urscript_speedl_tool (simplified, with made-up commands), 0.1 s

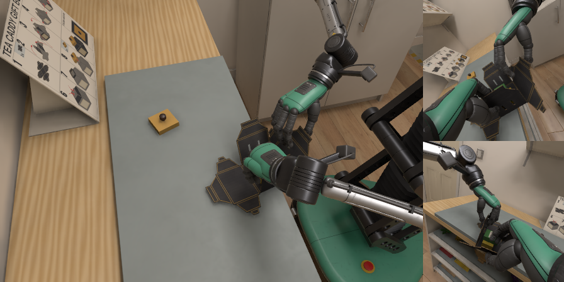R 184 641 526, -6 90 -43, -88 -25 -40, 28, tips 15 27 124, 21 69 125, 4 71 125, -12 68 122, -28 70 109. L 113 660 442, 2 99 16, 45 13 -88, 0, tips 15 -40 123, 21 -51 125, 4 -52 125, -12 -47 122, -28 -49 110. Base. Camera 742, -1 77 63, 100 2 0

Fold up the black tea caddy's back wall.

right: speedl(in_tool([-0.013, 0.059, 0.062, 0.74, 0.17, 0.02]), a=5)
right: rq_move(211)
right: set_thumb([0.006, 0.036, -0.012])
right: set_index([0.000, -0.025, -0.002])
right: set_middle([0.000, 0.000, 0.000])
right: set_ring([0.000, 0.000, 0.000])
right: set_little([0.000, 0.000, 0.000])
left: speedl(in_tool([0.000, 0.000, 0.000, 0.00, 0.00, 0.00]), a=5)
left: rq_move(255)
left: set_thumb([0.000, 0.000, 0.000])
left: set_index([0.000, 0.000, 0.000])
left: set_middle([0.000, 0.000, 0.000])
left: set_ring([0.000, 0.000, 0.000])
left: set_little([0.000, 0.000, 0.000])
set_base([0.000, 0.000, 0.00])
